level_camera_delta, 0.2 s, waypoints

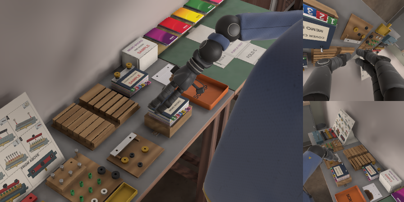R 21 1057 1140, -67 71 -23, -10 -39 -91, 11, tips 0 -18 176, 15 16 178, -15 16 178. Base. Camera 2028, 0 67 74, 100 0 0

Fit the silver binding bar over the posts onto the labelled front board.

R446499479529449476500t500500500i500500500m500500500 B500500500
